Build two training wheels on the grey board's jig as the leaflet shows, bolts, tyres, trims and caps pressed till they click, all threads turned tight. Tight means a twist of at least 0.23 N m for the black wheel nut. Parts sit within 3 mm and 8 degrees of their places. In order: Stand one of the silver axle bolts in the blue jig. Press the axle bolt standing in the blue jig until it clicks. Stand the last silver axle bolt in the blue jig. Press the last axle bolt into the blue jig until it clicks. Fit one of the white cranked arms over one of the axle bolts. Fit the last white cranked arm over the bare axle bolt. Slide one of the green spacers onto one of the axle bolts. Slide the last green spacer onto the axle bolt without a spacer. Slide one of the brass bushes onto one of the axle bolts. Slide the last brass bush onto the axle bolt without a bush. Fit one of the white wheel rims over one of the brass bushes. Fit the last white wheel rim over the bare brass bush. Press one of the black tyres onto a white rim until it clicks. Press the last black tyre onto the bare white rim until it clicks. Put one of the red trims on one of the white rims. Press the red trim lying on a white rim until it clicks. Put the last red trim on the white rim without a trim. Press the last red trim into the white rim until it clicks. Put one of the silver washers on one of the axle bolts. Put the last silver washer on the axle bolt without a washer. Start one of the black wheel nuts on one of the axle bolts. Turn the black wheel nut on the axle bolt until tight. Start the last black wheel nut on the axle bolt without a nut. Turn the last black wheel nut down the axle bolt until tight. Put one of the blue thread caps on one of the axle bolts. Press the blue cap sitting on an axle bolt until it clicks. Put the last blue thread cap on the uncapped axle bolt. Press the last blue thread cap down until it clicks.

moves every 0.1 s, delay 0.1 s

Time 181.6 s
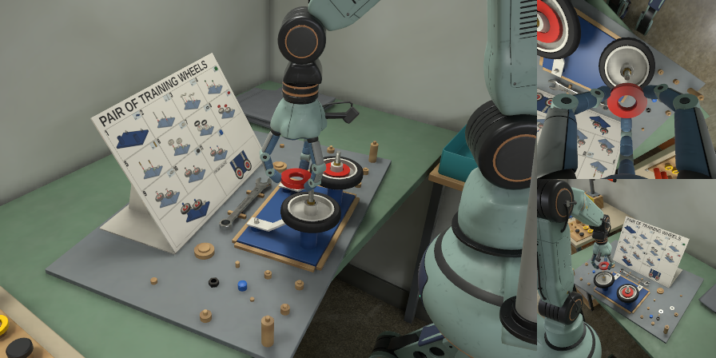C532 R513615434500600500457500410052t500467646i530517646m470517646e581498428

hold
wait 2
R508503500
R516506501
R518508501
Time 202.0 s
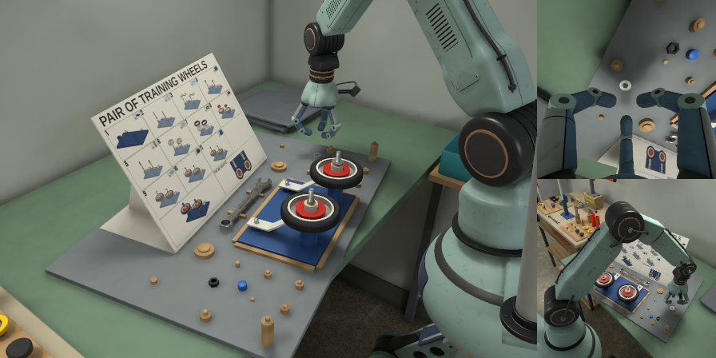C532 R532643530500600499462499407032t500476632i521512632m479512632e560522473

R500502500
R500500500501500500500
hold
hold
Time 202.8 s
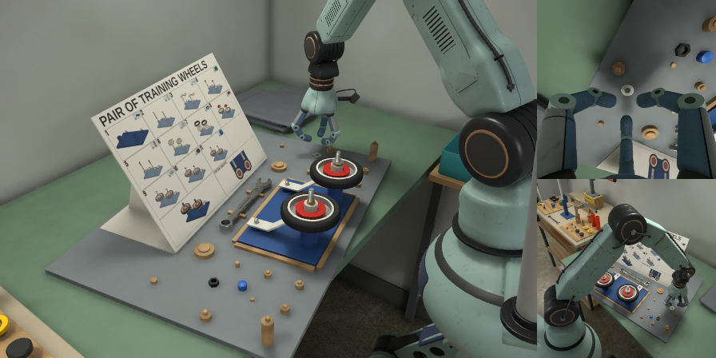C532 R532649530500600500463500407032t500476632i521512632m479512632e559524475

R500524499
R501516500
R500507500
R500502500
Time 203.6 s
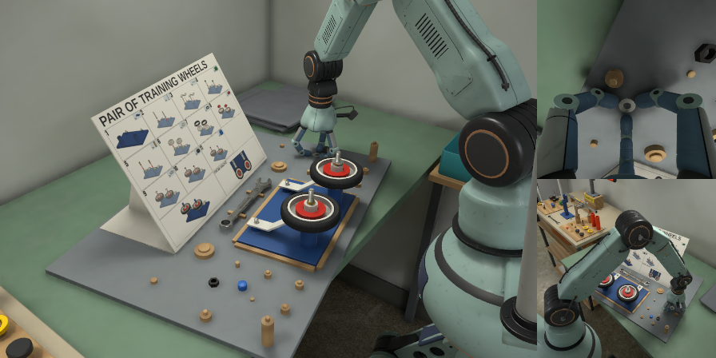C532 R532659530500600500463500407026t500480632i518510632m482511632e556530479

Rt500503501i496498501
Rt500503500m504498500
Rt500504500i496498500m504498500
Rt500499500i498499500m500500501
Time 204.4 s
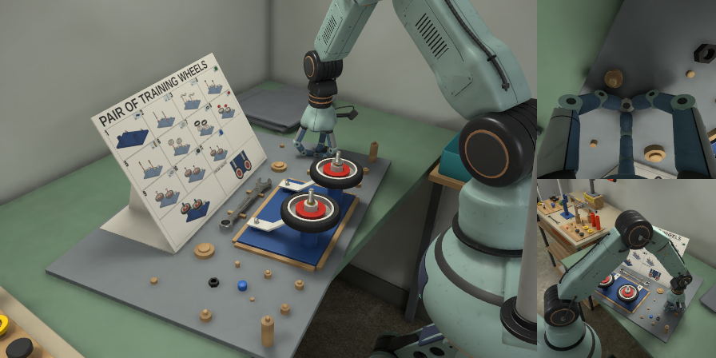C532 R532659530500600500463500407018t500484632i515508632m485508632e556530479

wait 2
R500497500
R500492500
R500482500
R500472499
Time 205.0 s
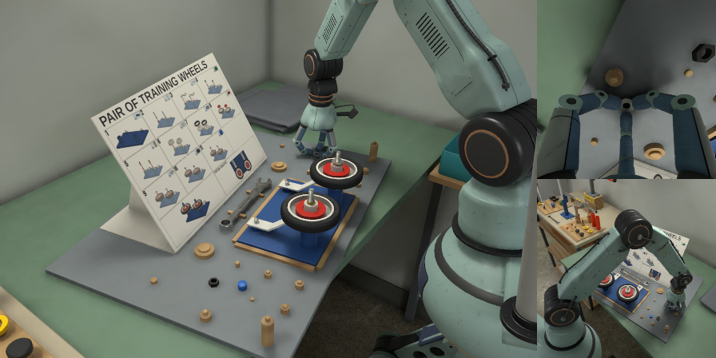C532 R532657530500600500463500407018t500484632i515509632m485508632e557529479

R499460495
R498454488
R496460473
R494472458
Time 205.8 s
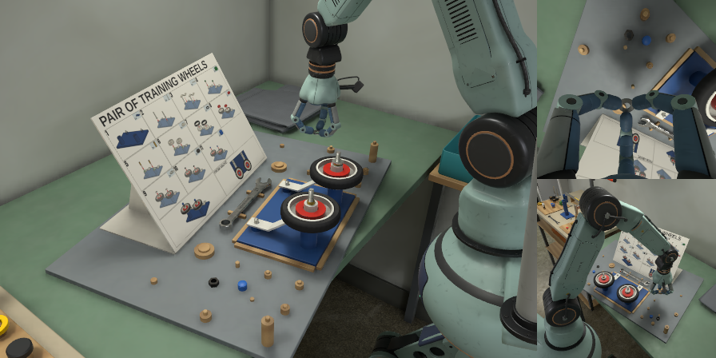C532 R529631507500600501463501407018t500484632i515509632m485508632e564509454

R492485446
R492485445
R492486447
R492485447
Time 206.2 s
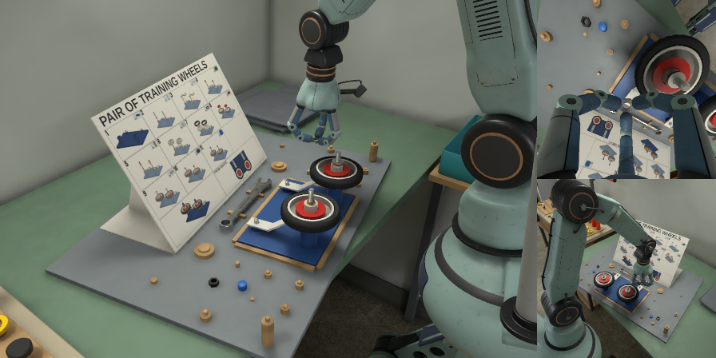C532 R526624484500600501463501407018t500484632i515509632m485508632e571502439

R492485446
R492485445498500500500i496497497m505499497
R492485446
R492485447
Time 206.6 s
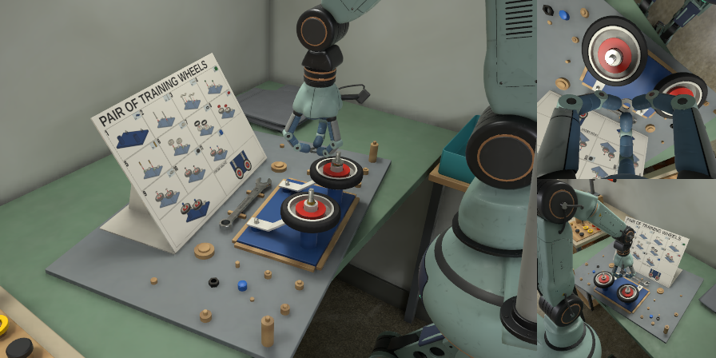C532 R523618460500600501463501407018t500484632i515509632m485508632e581498428

R492486450
R493489455
R495498470
R497507484
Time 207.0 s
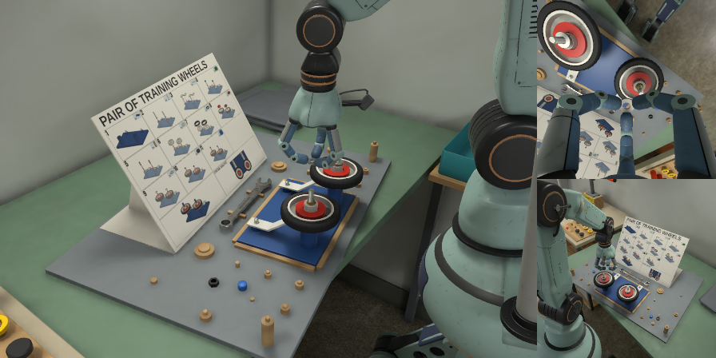C532 R520612439500600501463501407018t500484632i515508632m485509632e589497426

R498512494
R499512498
R500508499
R500503500
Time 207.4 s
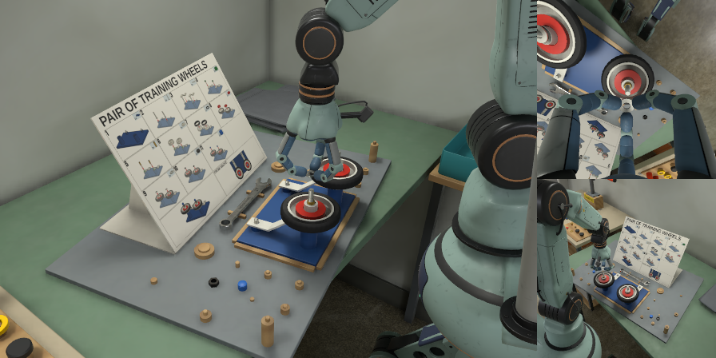C532 R520616435500600500463500407018t500484632i515508632m485509632e586498427

hold
hold
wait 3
R500507500
R500514499
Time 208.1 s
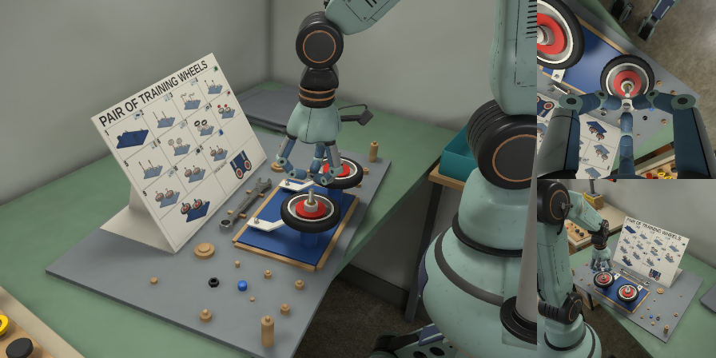C532 R520617435500600500463500407018t500484632i515508632m485509632e585498427

R500516499
R501514499
R501514500
R500515500
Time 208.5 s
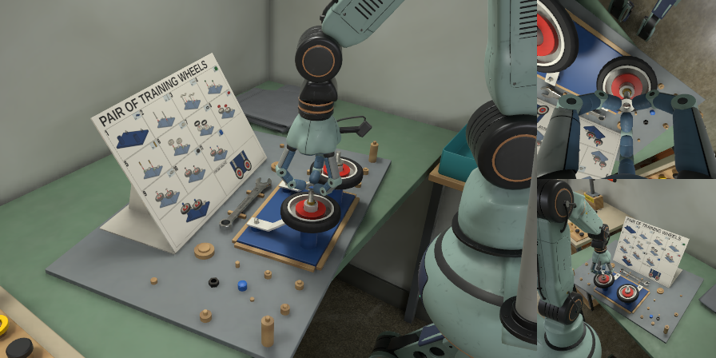C532 R520623435500600500463500407018t500484632i515508632m485509632e580498428

R500514500
R500511500i496498498m503498498
R500506500t500501500i499499500m501499500
Rt500499500i501501500m499501500
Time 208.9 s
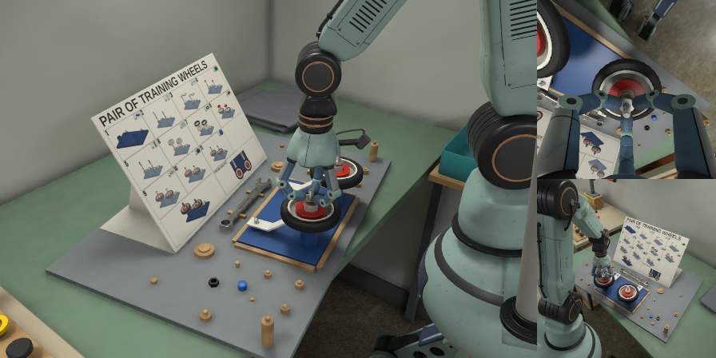C532 R520629435500600500463500407018t500484632i515508632m485509632e575499429

Rt500496500i503502500m497502500
Rt500495500i504502500m496503500
Rt500496500m497502500
Ri502501500m498501500
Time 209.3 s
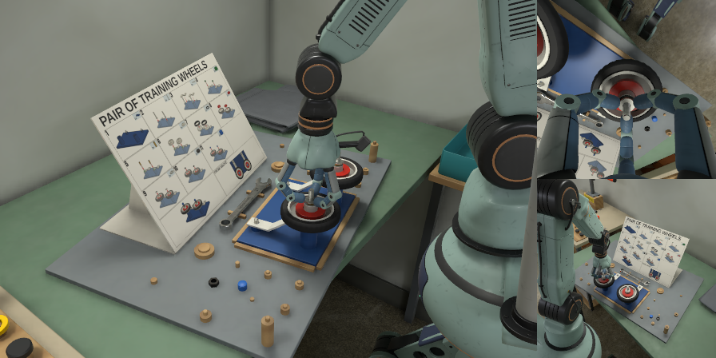C532 R520629435500600500463500407024t500480632i517510632m483510632e575500429

Rt500499500
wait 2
R500492500
R499481500
R497468499500501500500
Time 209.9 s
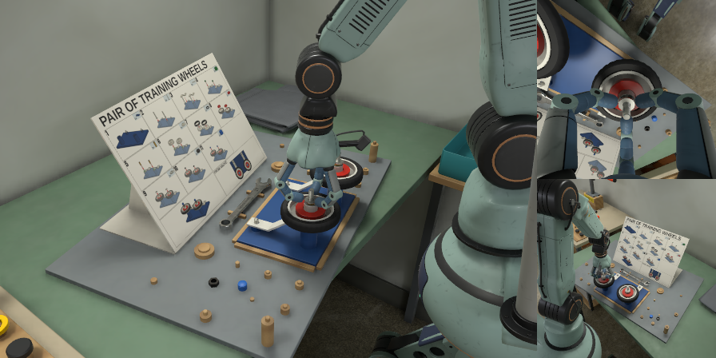C532 R520628435500600500463500407028t500478632i519511633m481511632e576499428

R494460496500502500500
R483470491500506500500
R472488485500510500500
R463509481500513499500
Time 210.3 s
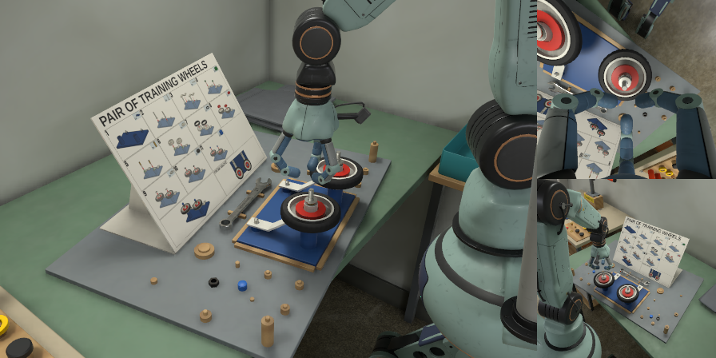C532 R517614433499600500459500409028t500478632i519511633m481511632e585498427

R459523479500514500500
R458529479499514500500
R458530478499515501500
R458530478500515501500
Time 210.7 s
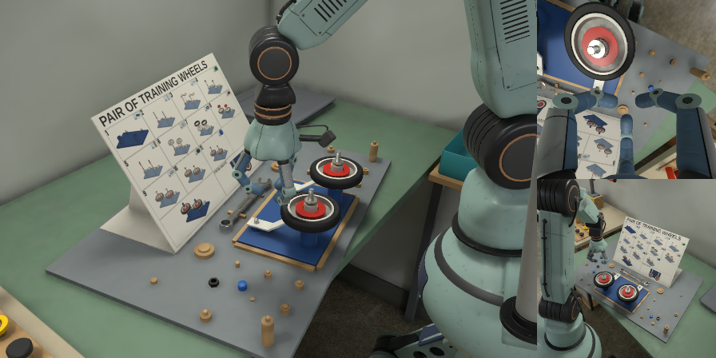C532 R500621424501600500441501419028t500478632i519511633m481511632e565502427

R459530478500515501500
R459530479499514501500
R462528481499513501500
R473525486500510501500
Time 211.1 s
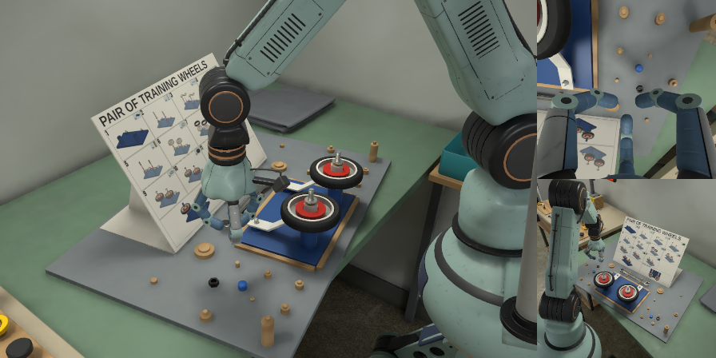C532 R482634414501600500425501434028t500478632i519511633m481511632e545513424

R484523492500506501500
R494519497
R499514500
R500507501
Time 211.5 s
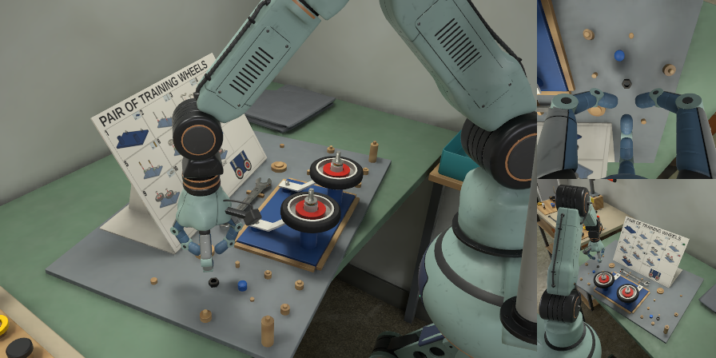C532 R474644410501600500419501442028t500478632i519511633m481511632e535520421

R500503500
hold
hold
hold
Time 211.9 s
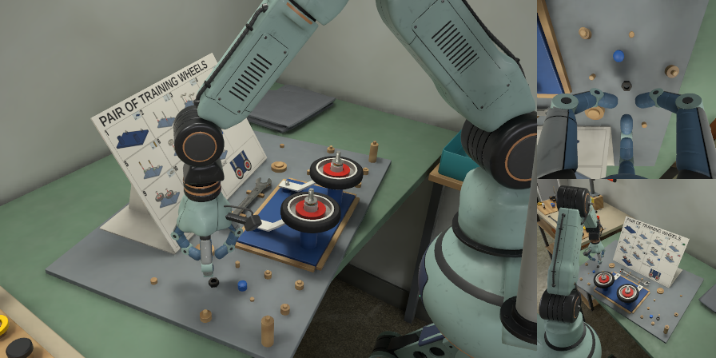C532 R474646410500600500419500442028t500478632i519511633m481511632e534521421

R501507500
R503516499
R504523498
R503525498500499500500
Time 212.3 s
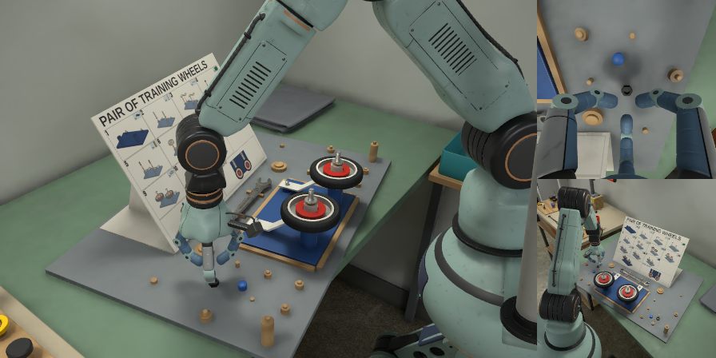C532 R474650410500600500419500442028t500478632i519511633m481511632e532523421

R503522498
R502515499
R500507500
hold
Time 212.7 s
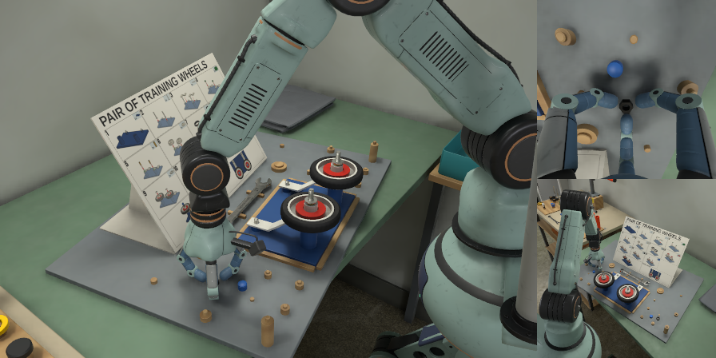C532 R475658409500600500419500441028t500478632i519511633m481511632e528527421

hold
Rt500505500i496498500m504498500
hold
Rt500505500i496498500m504498500
Rt500504500i496498500m504497500
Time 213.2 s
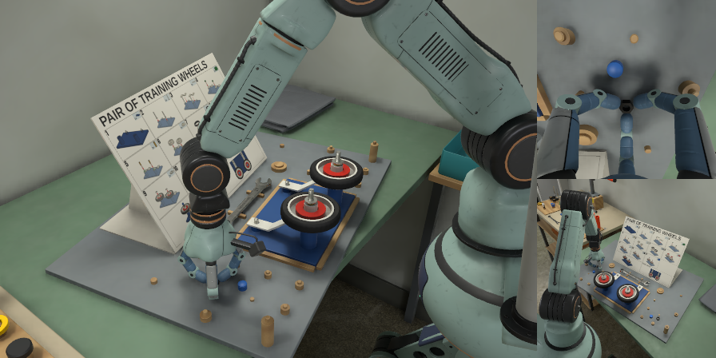C532 R475658409500600500419500441021t500483632i516509633m484509632e528527421

Rt500503500i496498500m504497500
Rt500504500i496498500m504497500
Rt500500499i499499499m501499499
Rt500501498i496498497m504498497
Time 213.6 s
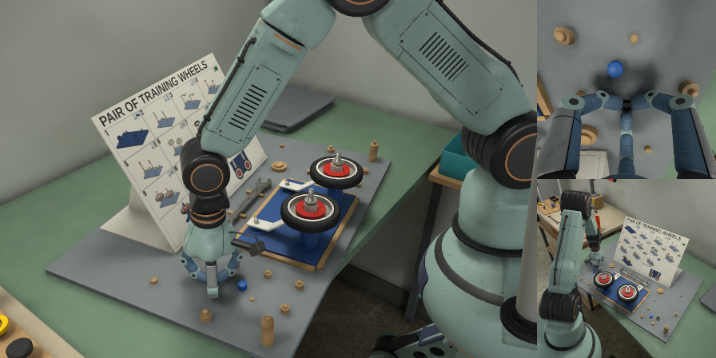C532 R475658409500600500419500441015t500485633i514508633m487507633e528527421

Rt500503497i494496495m506497495
Rt500505497i493496495m507497495
Ri494497496m506497496
hold
hold
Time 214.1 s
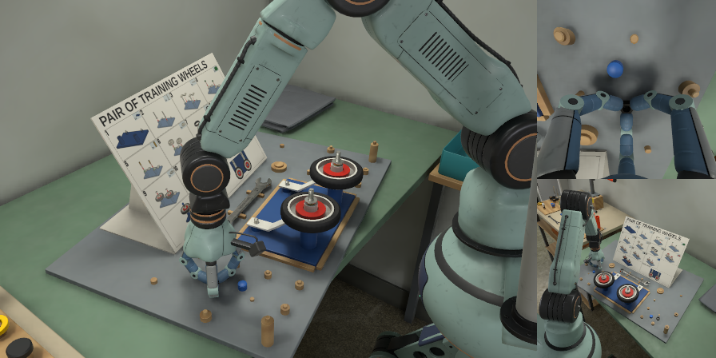C532 R475658409500600500419500441013t500486632i513507632m488507632e528527421

R500492500
R501483500500499500500
R504472502500495500500
R508464505500488500500
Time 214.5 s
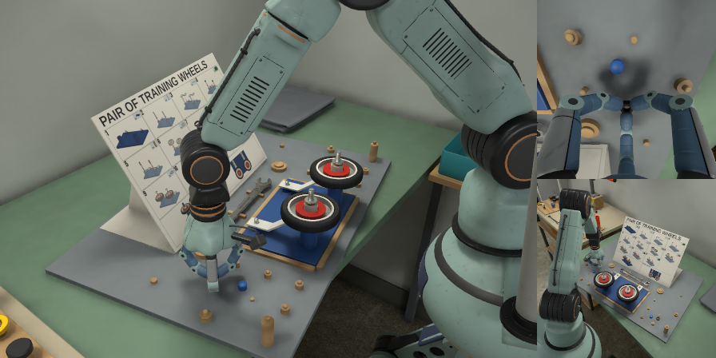C532 R476653410500600500420500440013t500486632i513507632m488507632e529525421

R517467510500477500500
R525474514500467500500
R527479515500463500500
R528480516500461500500
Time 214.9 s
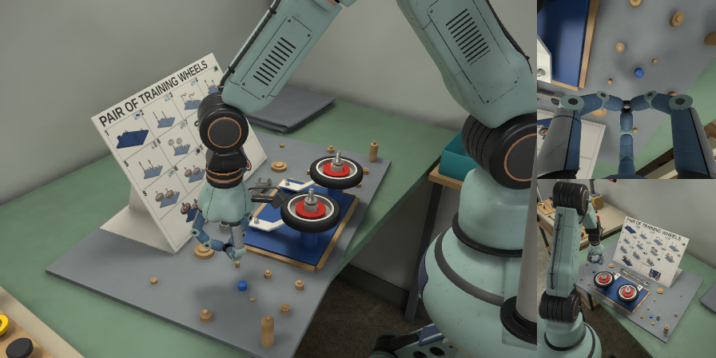C532 R484640414499600500448499414013t500486632i513507632m488507632e541515423

R528480516501461499500
R527480516501461499500
R527480515500461499500
R528480516500461499500
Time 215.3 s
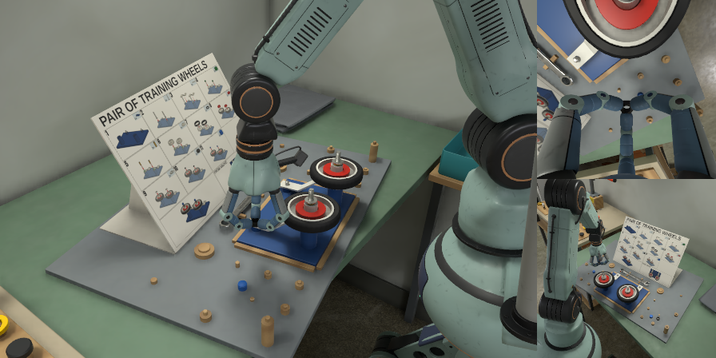C532 R496632421500600500504500400013t500486632i513507632m488507632e554507426

R529480516501461500500
R528480516501462500500
R527480515500462499500
R527480515500462499500
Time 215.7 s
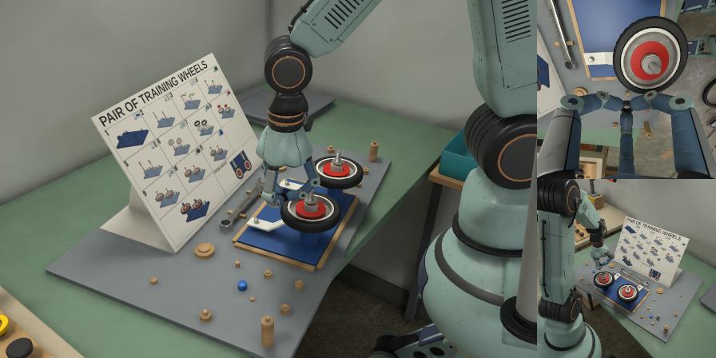C532 R508623428499600500558500419013t500486632i513507632m488507632e570501428

R526481515501463500500
R523484514501467500500
R516494509500477499500
R508504504500488499500
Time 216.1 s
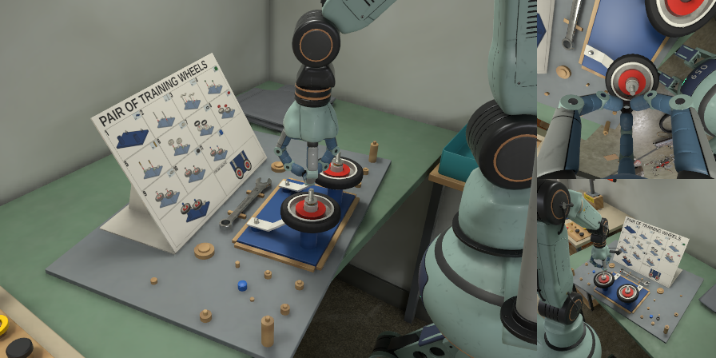C532 R518615434499600500590501457013t500486632i513507632m488507632e585498427

R502505502
hold
hold
hold
R500501500500499500500
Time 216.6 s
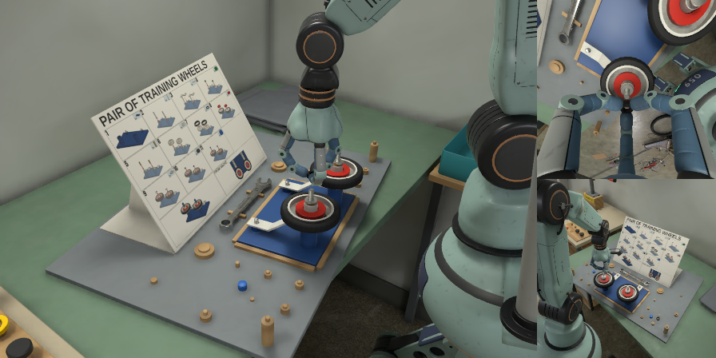C532 R520617435500600500593500463013t500486632i513507632m488507632e585498427

hold
R500500500
hold
Rm505496497
hold
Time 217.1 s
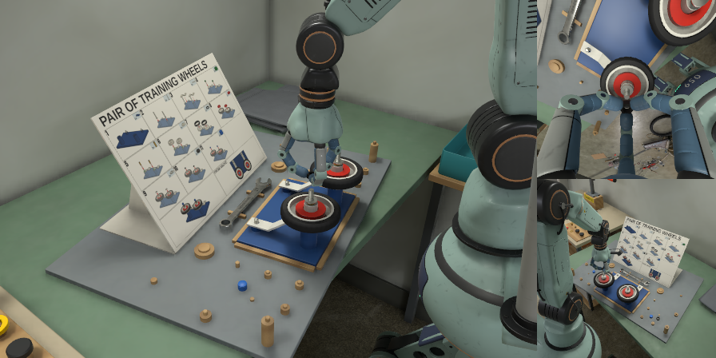C532 R520617435500600500593500464013t500486632i513507632m488507632e585498427

R500501500
R500506499
R500512498
R500514498
